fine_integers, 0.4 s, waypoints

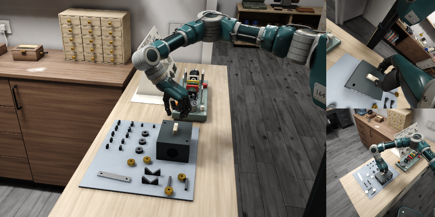R 477 -267 159, 1 0 -100, -84 54 -1, 28, tips 15 25 125, 23 68 125, 6 69 126, -10 40 66, -22 39 59. Base. Camera 865 575 695, -33 -81 -49, -93 36 2
47672,-26747,15946,-15028,27450,-88,2791,1526,2543,12475,2348,6813,12506,624,6853,12559,-976,4030,6640,-2162,3898,5932,0,0,0

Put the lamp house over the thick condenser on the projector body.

47911,-26214,13846,-15625,27119,-63,2761,1540,2522,12478,2352,6819,12505,619,6794,12567,-987,4038,6568,-2147,3899,5918,-8,-2,0
